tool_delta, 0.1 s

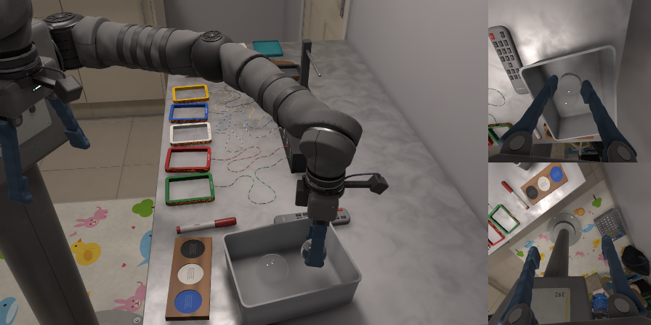R -299 406 515, 0 100 0, -32 0 -95, 124. L 129 628 544, 0 100 0, -15 0 -99, 47. Camera 714, -1 61 79, 100 1 0

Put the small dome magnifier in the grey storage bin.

R500500500 L500501544500500500490
